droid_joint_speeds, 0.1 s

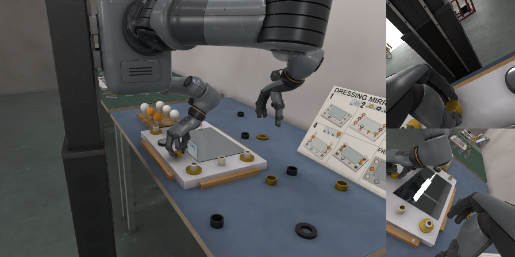R joints 61 80 -69 128 109 -49 -42, 439 -122 211, 0 0 -100, -5 100 0, 68, tips 17 4 124, 27 89 125, 6 89 124, -13 41 67. L joints 16 38 -65 131 69 -97 -77, 184 42 54, -5 5 -100, 95 30 -3, 20, tips 16 -25 124, 25 -61 125, 6 -62 125, -14 -43 56. Torso joints 738. Base. Camera -57 -872 507, 29 89 -36, 95 -31 1

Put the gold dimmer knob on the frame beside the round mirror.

[0.00, 0.00, 0.00, 0.00, 0.00, 0.00, 0.00, 0.29, 0.000, 0.000, 0.000, 0.000, 0.000, 0.000, 0.000, 0.000, 0.000, 0.000, 0.000, 0.000, 0.00, -0.01, -0.01, -0.03, -0.01, 0.01, -0.02, 0.95, 0.000, 0.000, 0.000, 0.000, 0.000, 0.000, 0.000, 0.000, 0.000, 0.000, 0.000, 0.000, 0.000, 0.000, 0.000, 0.00]
